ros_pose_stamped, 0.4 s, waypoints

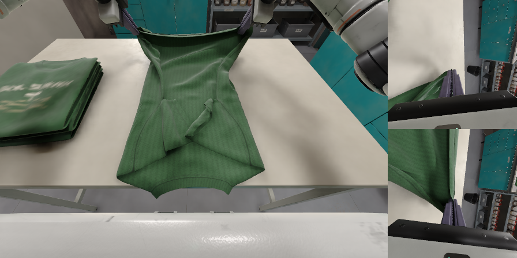R 782 -190 899, 64 10 -76, 77 -6 64, 3. L 774 230 899, 63 -9 -77, 78 6 63, 3. Base. Head 0 55. Camera 142 0 1125, 57 0 -82, 0 -100 0
right_pose: {position: {x: 0.7825, y: -0.1898, z: 0.8989}, orientation: {x: 0.672, y: 0.656, z: 0.279, w: 0.201}}
right_gripper: {position: 0.0025}
left_pose: {position: {x: 0.7738, y: 0.2299, z: 0.8995}, orientation: {x: 0.655, y: 0.675, z: 0.198, w: 0.275}}
left_gripper: {position: 0.0032}
base: {forward: 0.0000, left: 0.0000, turn_left: 0.000}
head: {pan: -0.001, tilt: 0.958}

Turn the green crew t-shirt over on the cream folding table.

right_pose: {position: {x: 0.7974, y: -0.1767, z: 0.8707}, orientation: {x: 0.648, y: 0.677, z: 0.274, w: 0.216}}
right_gripper: {position: 0.0000}
left_pose: {position: {x: 0.7890, y: 0.2428, z: 0.8722}, orientation: {x: 0.668, y: 0.658, z: 0.220, w: 0.269}}
left_gripper: {position: 0.0061}
